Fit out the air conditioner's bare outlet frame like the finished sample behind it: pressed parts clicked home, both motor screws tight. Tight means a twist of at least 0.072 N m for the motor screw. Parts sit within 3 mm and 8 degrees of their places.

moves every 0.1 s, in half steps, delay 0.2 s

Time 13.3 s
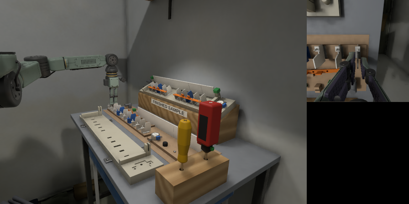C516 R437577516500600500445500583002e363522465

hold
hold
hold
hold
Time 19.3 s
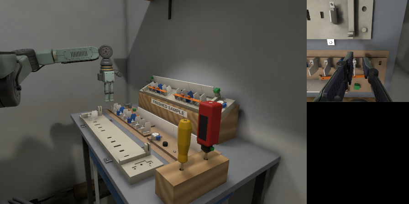C516 R440566499500600499445501583020e356515462

R519526542
R507526517
R502518503
R500506500502498499500
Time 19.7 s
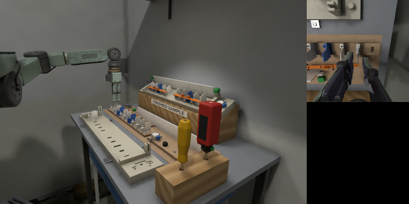C516 R443570507500600499445500583020e364518465

hold
hold
R500514500
R500528500
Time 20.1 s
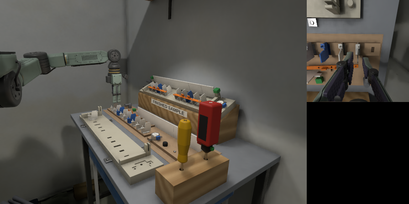C516 R443571507500600500444500583020e364518465

R500534500
R499526498500502500500
R499514498
R500506500
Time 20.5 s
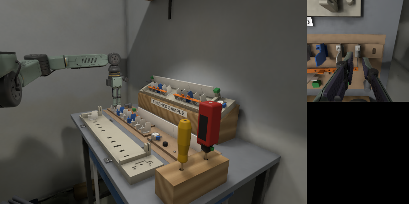C516 R443577507500600500444500583020e363521465

hold
R500500500500500500480
hold
hold
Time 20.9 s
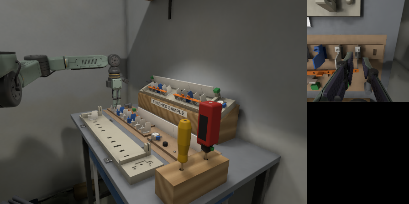C516 R443577507500600500445500583018e363521465

hold
hold
hold
hold
